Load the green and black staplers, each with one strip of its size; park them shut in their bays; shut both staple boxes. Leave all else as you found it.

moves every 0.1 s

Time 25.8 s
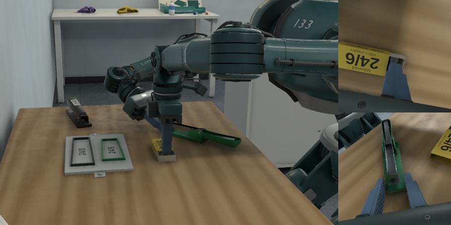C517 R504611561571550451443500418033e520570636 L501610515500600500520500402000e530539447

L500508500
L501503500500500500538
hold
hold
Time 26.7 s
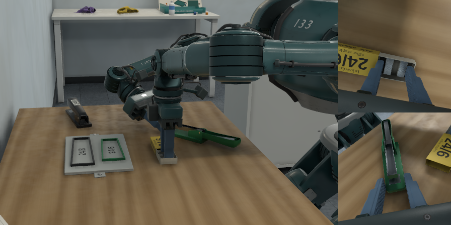C517 R504611561571550451443500418033e520570636 L502611515500600500520500402038e530540447

L500500500500500500484
hold
hold
hold
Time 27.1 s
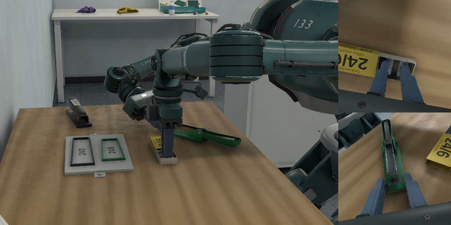C517 R504611561571550451443500418033e520570636 L502611515500600500520500402022e530540447

L500499500504500501500
L499497501513500503500
L499495502520500504500
L499496504523501504500e520513465
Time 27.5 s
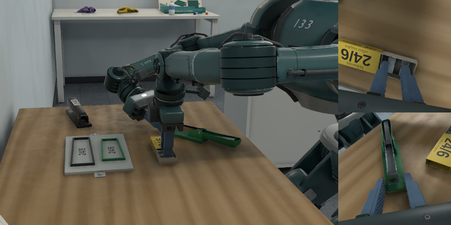C517 R504611561571550451443500418033e520570637 L501609516496598520519521404022e534542439

L500497507523501504500
L499497508522500504500
L499498506518500504500
L499501503511500502500
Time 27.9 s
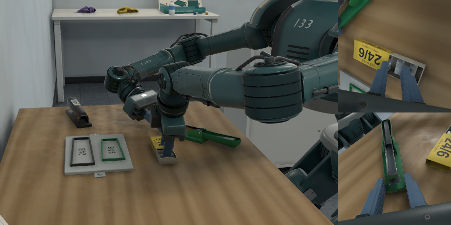C517 R504611561571550451443500418033e520570636 L501609519490588547517548414022e542549428

L500503501505500501500
L500504500
L501504499
L501502497
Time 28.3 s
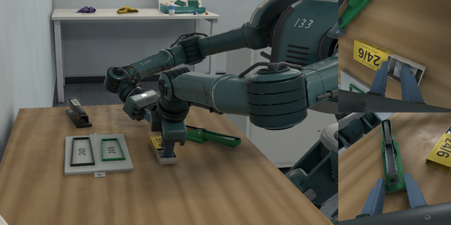C517 R504611561571550451443500418033e520570636 L501610518490587549517550415022e544552427

L501501495
L501500493
L501500494
L501500496
